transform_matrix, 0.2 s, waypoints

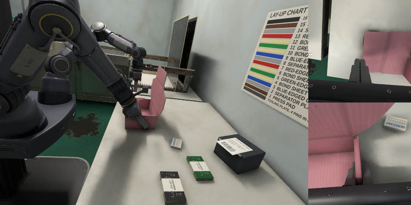R 529 -100 26, 60 3 -80, 5 -100 0, 9. L 485 249 68, 0 -1 -100, 5 -100 1, 0. Base. Camera 447 -727 392, 16 91 -37, 98 -11 14
right matrix: 0.796 0.051 0.604 0.529 0.042 -0.999 0.029 -0.100 0.604 0.002 -0.797 0.026; gripper: 0.009
left matrix: 0.998 0.055 0.002 0.485 0.055 -0.998 -0.006 0.249 0.002 0.006 -1.000 0.068; gripper: 0.000
base: 0.000 0.000 0.000

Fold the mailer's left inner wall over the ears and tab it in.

right matrix: 0.785 0.047 0.618 0.531 0.036 -0.999 0.030 -0.099 0.619 -0.001 -0.785 0.023; gripper: 0.008
left matrix: 0.998 0.055 0.009 0.484 0.055 -0.996 -0.067 0.263 0.005 0.067 -0.998 0.039; gripper: 0.005
